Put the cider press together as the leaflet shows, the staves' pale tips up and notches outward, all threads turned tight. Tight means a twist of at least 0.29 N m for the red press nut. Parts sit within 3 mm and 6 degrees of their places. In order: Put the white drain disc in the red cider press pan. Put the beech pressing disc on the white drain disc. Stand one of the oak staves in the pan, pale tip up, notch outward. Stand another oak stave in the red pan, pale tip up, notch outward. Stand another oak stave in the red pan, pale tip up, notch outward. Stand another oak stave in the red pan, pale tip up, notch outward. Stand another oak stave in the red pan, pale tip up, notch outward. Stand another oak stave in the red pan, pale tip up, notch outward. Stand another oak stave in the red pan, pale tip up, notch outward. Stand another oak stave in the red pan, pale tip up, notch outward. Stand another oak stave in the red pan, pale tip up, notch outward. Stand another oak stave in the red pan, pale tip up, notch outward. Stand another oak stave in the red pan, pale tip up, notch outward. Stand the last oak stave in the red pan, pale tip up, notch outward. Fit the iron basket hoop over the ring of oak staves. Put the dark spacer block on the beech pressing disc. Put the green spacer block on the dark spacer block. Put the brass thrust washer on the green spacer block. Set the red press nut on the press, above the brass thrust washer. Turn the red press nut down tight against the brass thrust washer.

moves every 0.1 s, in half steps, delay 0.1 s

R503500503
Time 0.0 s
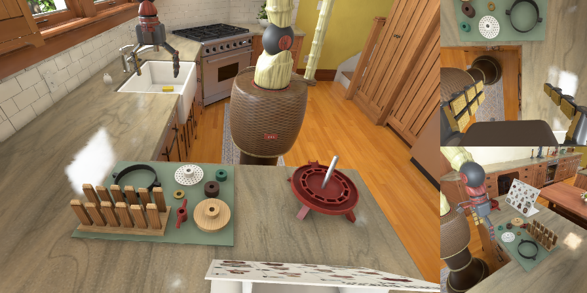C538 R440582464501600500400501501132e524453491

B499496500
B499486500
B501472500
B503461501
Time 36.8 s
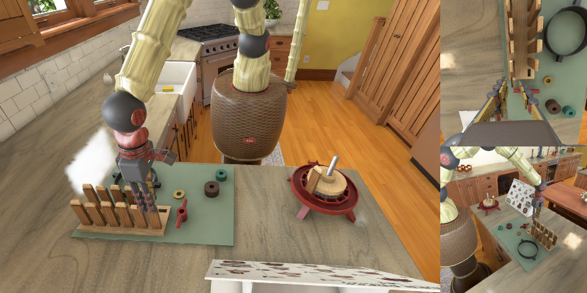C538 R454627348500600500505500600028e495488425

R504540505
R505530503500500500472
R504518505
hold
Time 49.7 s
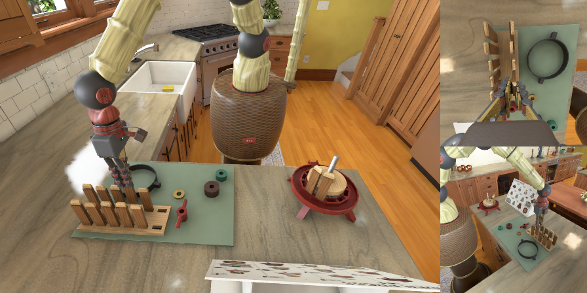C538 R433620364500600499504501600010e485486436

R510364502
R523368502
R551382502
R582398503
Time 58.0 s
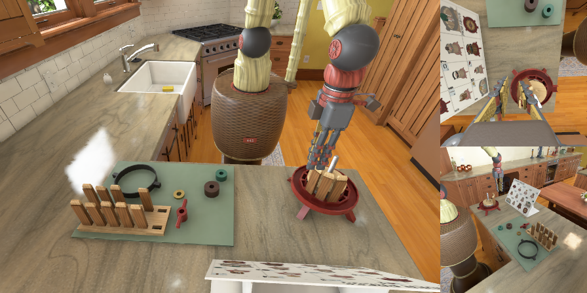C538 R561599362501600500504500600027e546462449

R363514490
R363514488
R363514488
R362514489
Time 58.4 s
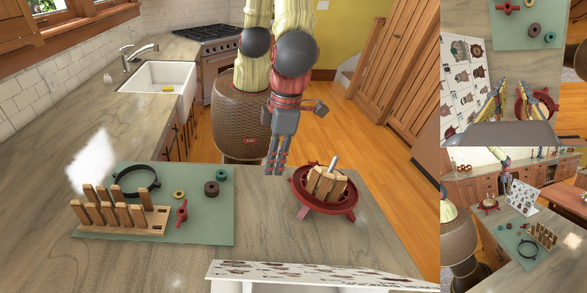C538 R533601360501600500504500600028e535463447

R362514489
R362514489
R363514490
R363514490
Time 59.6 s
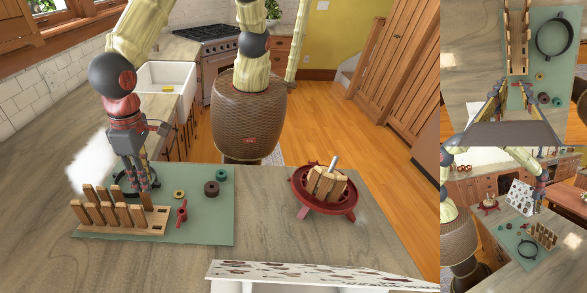C538 R449609351501600501505499600028e495481432

R426566498
R460560499
R486540501
R501520504
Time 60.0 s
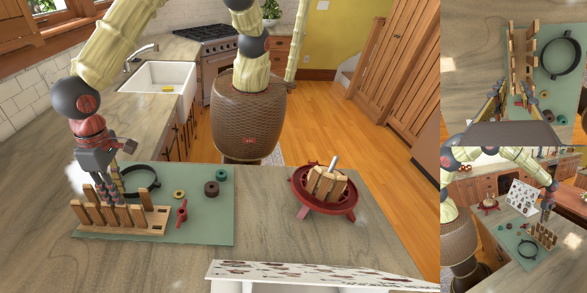C538 R432621349501600501505499600028e485493428

hold
hold
hold
R501516502
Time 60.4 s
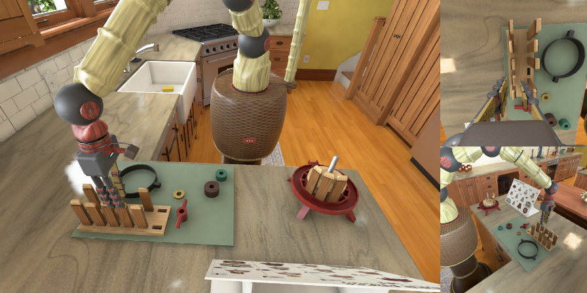C538 R432623349500600500505500600028e484494427

R500532503
R501546504500498500500
R500546503
R503540503
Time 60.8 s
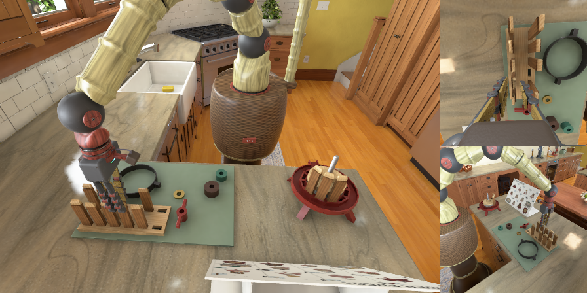C538 R432629349500600501504499600028e483497425

R504530505498500501472
R503516503
hold
hold
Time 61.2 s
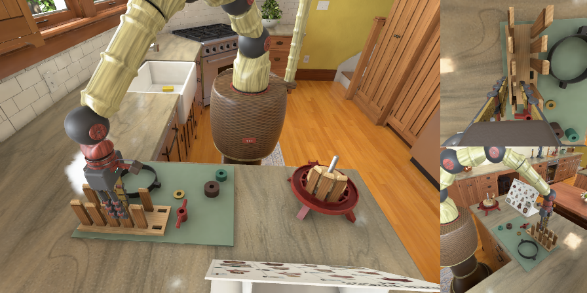C538 R432635349500600500504500600027e482501424

hold
hold
hold
hold
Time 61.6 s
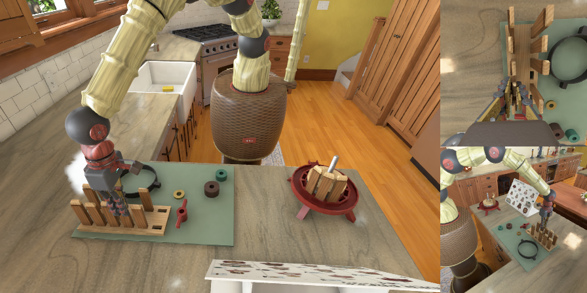C538 R432635349500600500504500600010e482501424

R503496503
R503478503
R503456503
R503428503
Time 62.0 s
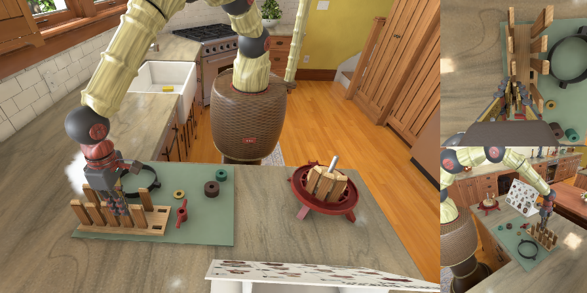C538 R432634349500600500504500600010e483500424

R501410504
R501388504
R504374505
R510366502
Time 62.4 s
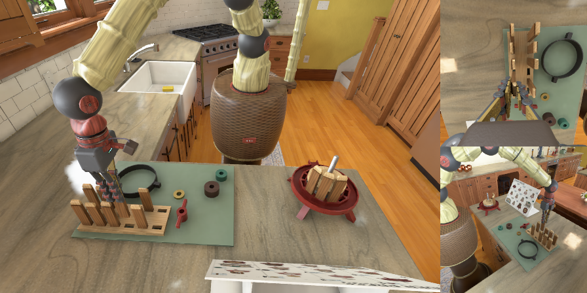C538 R432617349499600499504501600010e486490429

R521368504502498499500
R548380508
R579396511502496499500
R607424514502492499500
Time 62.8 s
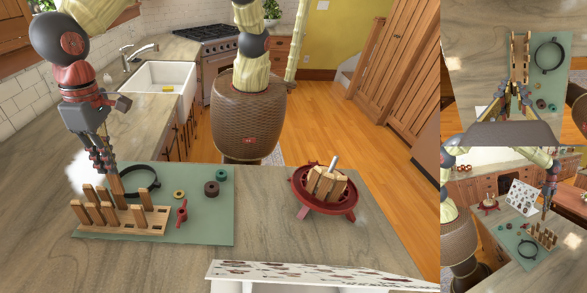C538 R436591350500600499503501600010e493478436

R622444517502490499500
R630468518502488499500
R634482515502486499500
R636494515500486497500
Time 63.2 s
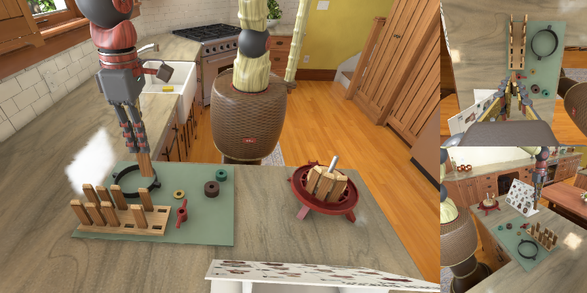C538 R459578352499600500497500600010e507466445

R636498515500486497500
R638500517500486497500
R639498516502486499500
R640500517502488499500
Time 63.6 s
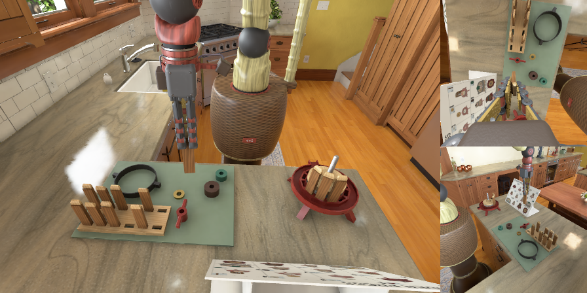C538 R486578355499600500487500599010e519460451

R639500518500488497500
R638502517500486497500
R638500517500486497500
R640502517502486499500
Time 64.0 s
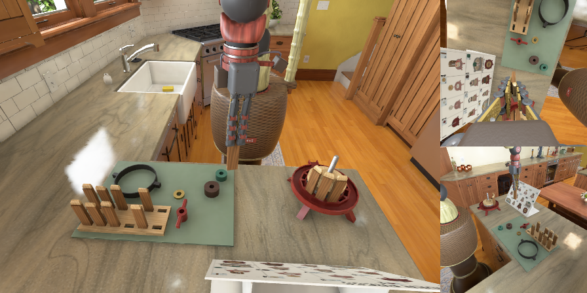C538 R513577358499600500478500597010e529457456

R639500516500486497500
R640500517500486497500
R639500518500486497500
R639502518499486498500
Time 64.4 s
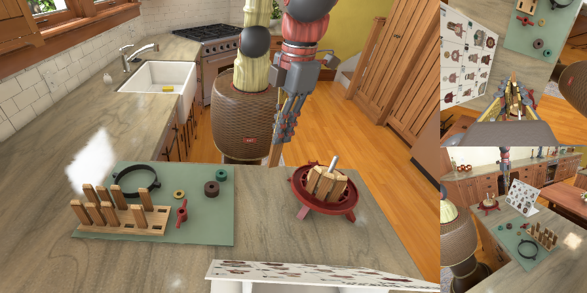C538 R540577361499600500468500595010e538456459

R640502517500486497500
R640502517502486499500
R639502516502488499500
R638508517500490497500
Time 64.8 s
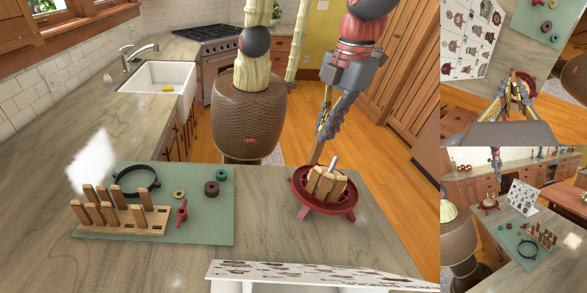C538 R568577364499600500459499591010e546456459

R636516518500492497500
R621542515
R598572513500496497500
R559606509500498497500
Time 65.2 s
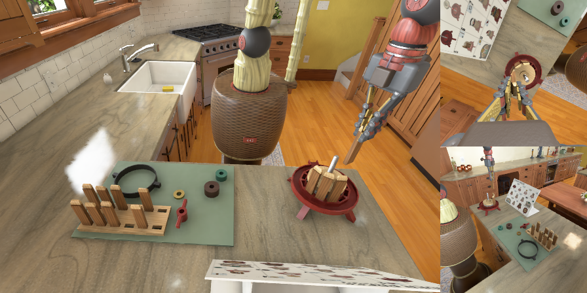C538 R593580367499600500454499589010e556459456

R527624504
R507628502
R503618503
R503592503
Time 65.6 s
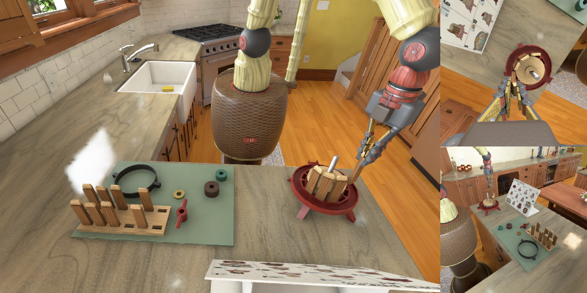C538 R601602367500600501453499588010e564468446

R504564505
R504532505
hold
hold
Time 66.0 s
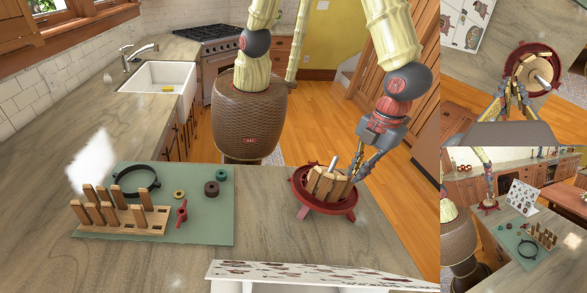C538 R601616368500600501453499588010e567474440

hold
R501502502
R500506503
R499510506
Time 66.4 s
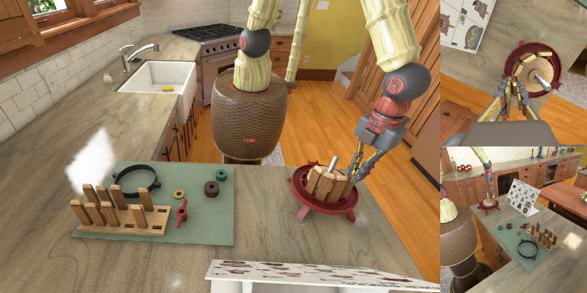C538 R601616368500600501453499588010e567474440

R499512506497500500500
R501512504
R501512504
R504514505
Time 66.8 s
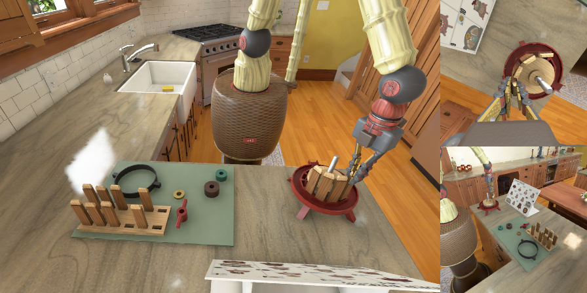C538 R600618368500600500453501588010e567474440

R503514503
R503514503
R503512503
R503512503
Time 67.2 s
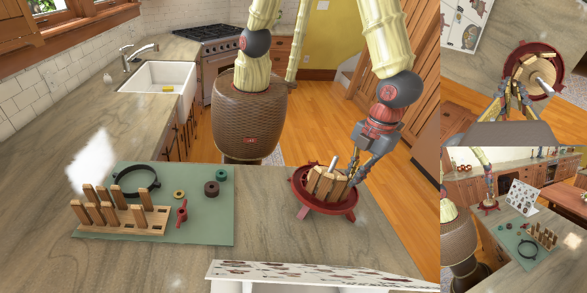C538 R600621368500600500453500588010e567475439

R503512503
R503512503
R501502504
hold
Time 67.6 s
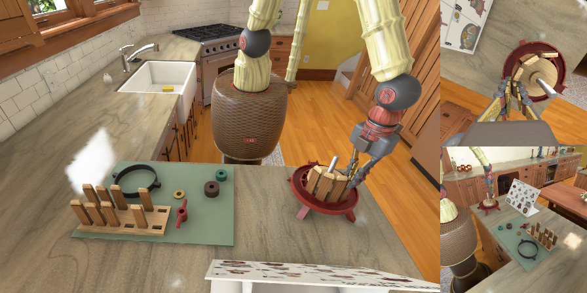C538 R600623368500600500453500588010e568476438

hold
R503502503
hold
hold
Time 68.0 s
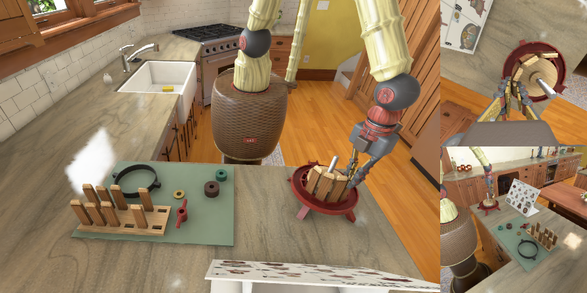C538 R600623368501600500453501588010e567476439

R503502503500500500514
hold
hold
hold
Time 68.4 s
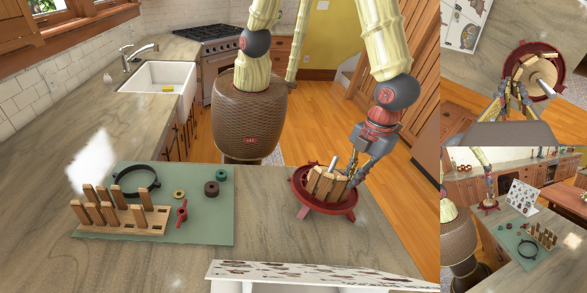C538 R600623368501600500453501588012e567476438

hold
hold
R504496502
R503478503
